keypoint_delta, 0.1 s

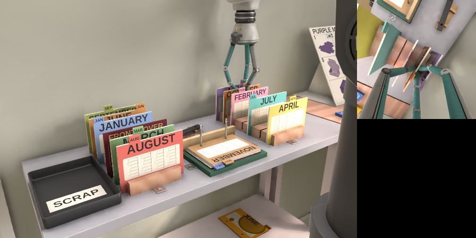R 192 262 944, 0 100 0, -52 0 85, 7, tips 0 -10 200, 10 6 200, -6 5 200. Base. Camera 1144, -1 35 94, 100 2 0

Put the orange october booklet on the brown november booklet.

R499489500499499503503499496t500502500i499499500m501499500
